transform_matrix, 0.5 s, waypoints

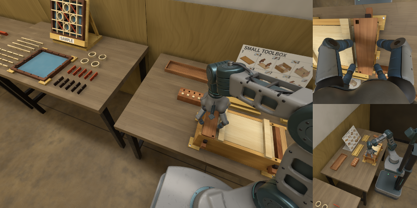R 421 71 975, 0 -22 -98, 71 69 -15, 93, tips 0 -56 158, 56 0 157, 0 56 157, -56 0 157. Base. Head 22 54. Camera 8 191 1543, 54 22 -81, 37 -93 0
matrix: -0.707 0.707 0.002 0.421 0.690 0.690 -0.218 0.071 -0.155 -0.153 -0.976 0.975; gripper: 0.093; thumb: 0.000 -0.056 0.158; index: 0.056 0.000 0.157; middle: 0.000 0.056 0.157; ring: -0.056 0.000 0.157
base: 0.000 0.000 0.000
head: 0.383 0.943

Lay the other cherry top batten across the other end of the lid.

matrix: -0.601 0.799 0.004 0.452 0.795 0.599 -0.101 0.019 -0.083 -0.057 -0.995 1.026; gripper: 0.104; thumb: 0.000 -0.062 0.158; index: 0.062 0.000 0.157; middle: 0.000 0.062 0.157; ring: -0.062 0.000 0.157
